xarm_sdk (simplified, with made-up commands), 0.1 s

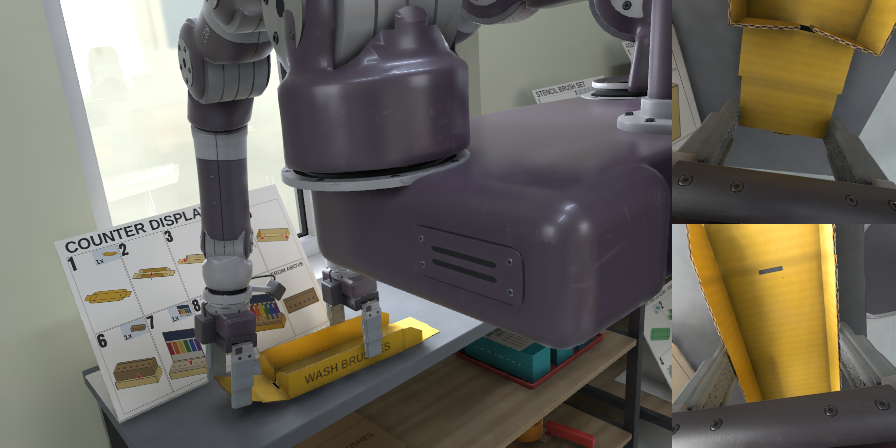R 475 -65 36, 1 0 -100, -100 4 -1, 94. L 485 167 47, 1 17 -99, -100 4 0, 84. Base. Camera -239 431 502, 79 -54 -29, -59 -80 -11
right.set_servo_cartesian([474.8, -65.4, 35.5, -179.4, 0.2, -92.4])
right.set_gripper_position(850)
left.set_servo_cartesian([485.0, 166.9, 46.7, -179.9, 9.5, -92.2])
left.set_gripper_position(759)
base.move(0.0, 0.0, 0.0)

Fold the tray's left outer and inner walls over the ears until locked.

right.set_servo_cartesian([474.9, -64.9, 35.4, -179.4, 0.2, -92.2])
left.set_servo_cartesian([485.0, 154.1, 61.6, -180.0, 4.7, -92.1])
left.set_gripper_position(731)
base.move(0.0, 0.1, 0.0)
